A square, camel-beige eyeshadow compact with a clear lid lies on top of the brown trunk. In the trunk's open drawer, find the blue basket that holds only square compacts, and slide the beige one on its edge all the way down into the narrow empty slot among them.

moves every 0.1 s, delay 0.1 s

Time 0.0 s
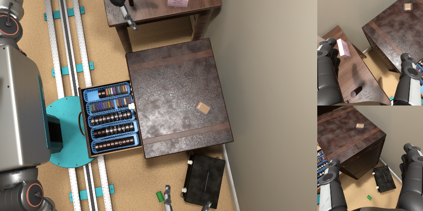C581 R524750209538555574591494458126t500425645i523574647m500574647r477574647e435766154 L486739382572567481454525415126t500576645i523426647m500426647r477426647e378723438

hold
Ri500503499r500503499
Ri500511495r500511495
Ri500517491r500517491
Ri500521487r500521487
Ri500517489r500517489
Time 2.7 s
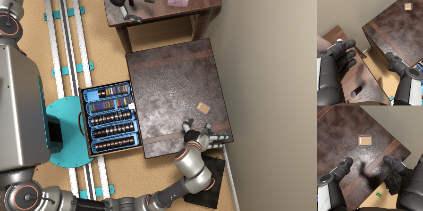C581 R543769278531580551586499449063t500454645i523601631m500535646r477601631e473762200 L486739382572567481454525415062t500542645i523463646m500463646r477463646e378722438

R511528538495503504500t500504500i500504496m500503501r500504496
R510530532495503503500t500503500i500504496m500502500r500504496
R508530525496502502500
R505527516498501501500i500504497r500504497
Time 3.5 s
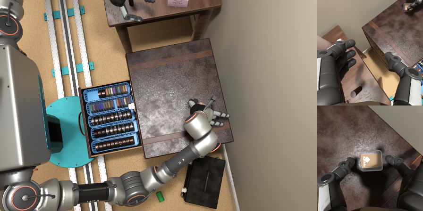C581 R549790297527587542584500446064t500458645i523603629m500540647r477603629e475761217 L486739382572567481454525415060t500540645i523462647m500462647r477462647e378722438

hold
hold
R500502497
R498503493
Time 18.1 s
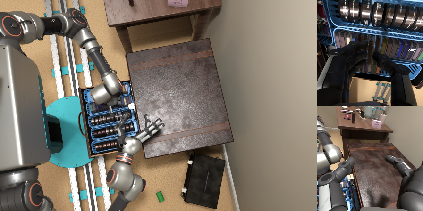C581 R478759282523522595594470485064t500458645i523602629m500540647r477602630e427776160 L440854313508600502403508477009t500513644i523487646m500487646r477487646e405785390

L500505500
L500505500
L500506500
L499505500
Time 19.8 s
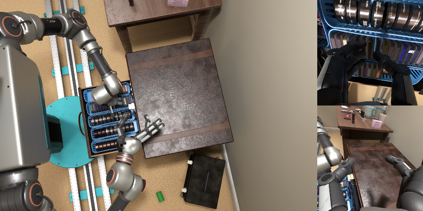C581 R478759282523522595594470485064t500458645i523602629m500540647r477602630e427776160 L440858313508600502403508477016t500516644i523483647m500483647r477483647e405785389

hold
L500496500t500502500
L500489500
L500480503498501500500t500506500i500494500m500494500r500495500
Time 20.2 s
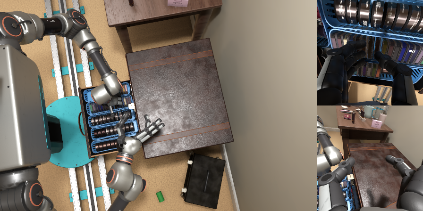C581 R478759282523522595594470485064t500458645i523602629m500540647r477602630e427776160 L440856313508600501403508477018t500518644i523483647m500483647r477483647e405785390

L499472507493501499500t500511501i500489500m500489500r500489500
L498470511489500498500e485486530
L497471516487499497500
L495474521485500496500t500504500
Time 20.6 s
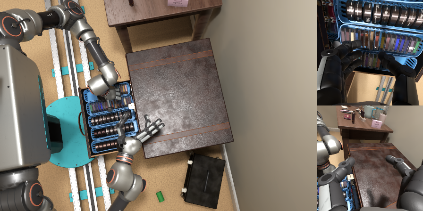C581 R478759282523522595594470485064t500458645i523602629m500540647r477602630e427776160 L439843318511599487403508476037t500528645i523473647m500473647r477473647e400778402

L494478525485500497500
L495483525487500497500
L496488521489500497500
L497494513493500498500
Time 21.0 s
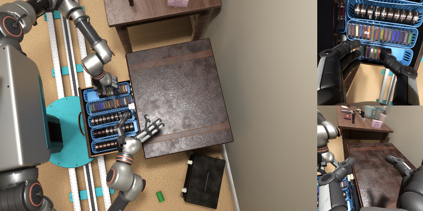C581 R478759282523522595594470485064t500458645i523602629m500540647r477602630e427776160 L437835328515594468403507475040t500529645i523472647m500472647r477472647e388766418

L500498505
L501500501499500500500
hold
hold
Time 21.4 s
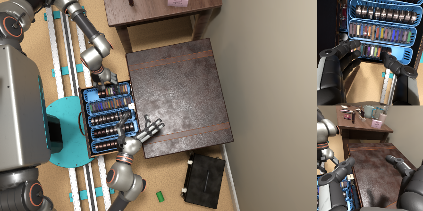C581 R478759282523522595594470485064t500458645i523602629m500540647r477602630e427776160 L437834329516593466403507475040t500530645i523472647m500472647r477472647e387764420

hold
hold
hold
hold
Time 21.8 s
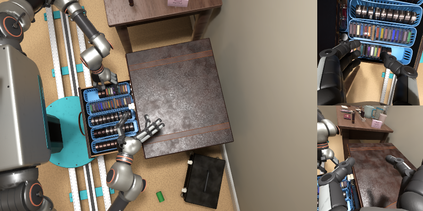C581 R478759282523522595594470485064t500458645i523602629m500540647r477602630e427776160 L437834329516593466403507475040t500530645i523472647m500472647r477472647e387764420

hold
hold
hold
hold
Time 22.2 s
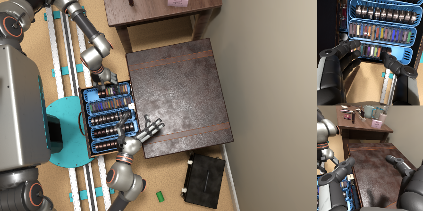C581 R478759282523522595594470485064t500458645i523602629m500540647r477602630e427776160 L437834329516593466403507475040t500530645i523472647m500472647r477472647e387764420

done
